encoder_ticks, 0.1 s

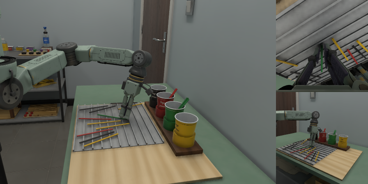R joints -62 101 87 98 64 101 -10, 668 84 47, -27 -9 -96, -44 -87 21, 13. Torso joints 517. Base. Camera 539 -736 455, 20 92 -35, 98 -20 4
1348,3201,3040,3158,2781,3193,1935,13,517,0,0,2048

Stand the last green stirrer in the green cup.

1344,3193,3048,3169,2790,3183,1932,13,517,0,0,2048
